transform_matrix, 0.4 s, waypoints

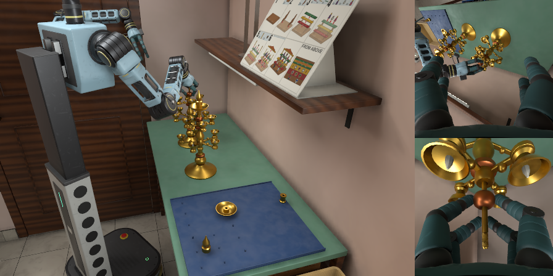R 568 -51 304, 56 25 -79, -41 91 1, 25, tips 18 -20 131, 19 21 131, -19 8 128, -19 -8 127. L 460 201 485, -2 -59 -81, 56 66 -50, 112, tips 19 66 131, 19 -66 131, -19 -66 131, -19 66 131. Base. Camera -424 -1176 782, 63 63 -45, 71 -71 -1
right matrix: -0.725 -0.407 0.556 0.568 -0.318 0.914 0.253 -0.051 -0.611 0.007 -0.792 0.304; gripper: 0.025; thumb: 0.018 -0.020 0.131; index: 0.019 0.021 0.131; middle: -0.019 0.008 0.128; ring: -0.019 -0.008 0.127
left matrix: -0.829 0.559 -0.016 0.460 0.458 0.664 -0.591 0.201 -0.320 -0.497 -0.806 0.485; gripper: 0.112; thumb: 0.019 0.066 0.131; index: 0.019 -0.066 0.131; middle: -0.019 -0.066 0.131; ring: -0.019 0.066 0.131
base: 0.000 0.000 0.000

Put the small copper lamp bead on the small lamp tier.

right matrix: -0.725 -0.407 0.555 0.568 -0.318 0.913 0.254 -0.052 -0.610 0.008 -0.792 0.287; gripper: 0.010; thumb: 0.018 -0.011 0.128; index: 0.018 0.006 0.126; middle: -0.019 0.007 0.128
left matrix: -0.829 0.559 -0.015 0.460 0.459 0.664 -0.590 0.201 -0.320 -0.496 -0.807 0.485
